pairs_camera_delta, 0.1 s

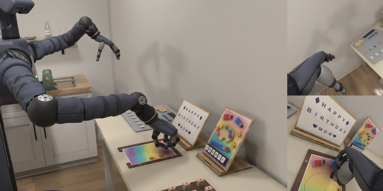R 87 202 984, 4 96 28, 100 -4 1, 5, tips 17 32 107, 18 60 108, 7 45 62, -10 43 56, -22 42 51. L -201 -210 1457, 3 96 29, -95 12 -28, 96, tips 15 12 123, 21 -106 124, 4 -106 125, -13 -107 122, -28 -104 102. Camera 495, -4 -96 -29

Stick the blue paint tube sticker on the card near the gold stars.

R: position x=+1 y=+9 z=+1 rotation rx=+0.2 ry=+0.2 rz=+0.2 grip=-4 thumb thumb_x=+0 thumb_y=+6 thumb_z=-3 index index_x=+1 index_y=-7 index_z=-3 middle middle_x=+0 middle_y=-1 middle_z=+0 ring ring_x=+0 ring_y=+0 ring_z=+0 little little_x=+0 little_y=+0 little_z=+0 | L: position x=+0 y=+0 z=+0
